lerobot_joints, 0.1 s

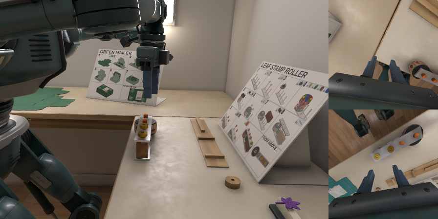R joints 99 21 -88 103 -81 94 98, 404 -31 190, 0 -1 -100, 28 96 -1, 50. L joints 107 69 -109 116 -86 84 -122, 400 310 129, 1 -1 -100, 21 -98 1, 36. Torso joints 337. Base. Camera 410 -676 328, 5 96 -28, 100 -4 3
{"right_j1.pos": 98.8, "right_j2.pos": 21.2, "right_j3.pos": -87.9, "right_j4.pos": 102.8, "right_j5.pos": -80.9, "right_j6.pos": 93.9, "right_j7.pos": 98.4, "right_grip.pos": 45, "left_j1.pos": 106.9, "left_j2.pos": 68.9, "left_j3.pos": -108.7, "left_j4.pos": 115.6, "left_j5.pos": -85.7, "left_j6.pos": 84.2, "left_j7.pos": -122.2, "left_grip.pos": 33, "t1.pos": 336.5, "forward.pos": 0.0, "left.pos": 0.0, "turn_left.pos": 0.0}

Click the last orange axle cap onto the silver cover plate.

{"done": true}
